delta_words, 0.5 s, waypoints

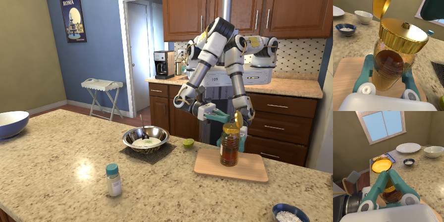R 190 261 641, 67 9 -73, -74 1 -68, 0. L 214 360 638, -51 29 -81, -84 0 54, 62. Camera 442, -1 33 94, 100 3 0

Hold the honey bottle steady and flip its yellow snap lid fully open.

R right 43 up 4 near 28 tipaway 11 ccw 4 tipleft 11 open 1 L down 4 tipaway 1 close 9
